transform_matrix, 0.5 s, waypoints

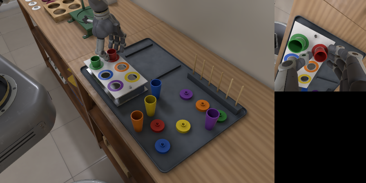R 578 217 94, 8 1 -100, 99 15 8, 49, tips 0 -37 176, 30 34 178, 0 35 178, -30 34 178. Camera 50 -412 690, 50 47 -73, 63 -77 -6
matrix: -0.153 0.985 0.079 0.578 0.988 0.152 0.010 0.217 -0.002 0.080 -0.997 0.094; gripper: 0.049; thumb: 0.000 -0.037 0.176; index: 0.030 0.034 0.178; middle: 0.000 0.035 0.178; ring: -0.030 0.034 0.178

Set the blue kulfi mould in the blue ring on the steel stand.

matrix: -0.153 0.985 0.079 0.575 0.988 0.153 0.010 0.189 -0.002 0.080 -0.997 0.126; gripper: 0.054; thumb: 0.000 -0.040 0.176; index: 0.030 0.038 0.178; middle: 0.000 0.037 0.178; ring: -0.030 0.038 0.178
